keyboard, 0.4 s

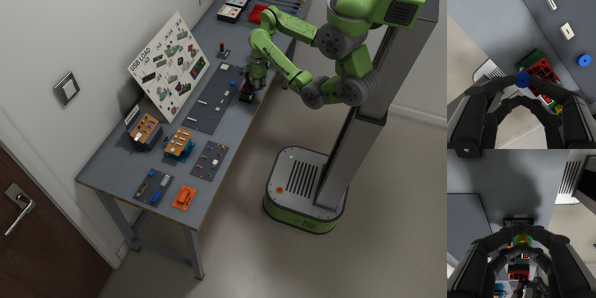R 161 1093 1228, -15 93 -33, 93 1 -37, 0, tips 18 -7 146, 18 6 146, -18 6 145, -18 -7 145. L 133 1066 1096, 0 100 0, -45 0 89, 17, tips 19 18 145, 18 -15 146, -18 -4 146, -18 5 146. Base. Camera 1997, 0 81 58, 100 1 0

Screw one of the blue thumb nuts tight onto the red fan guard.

R> ring 0 1 0 L> s2 e3 x15
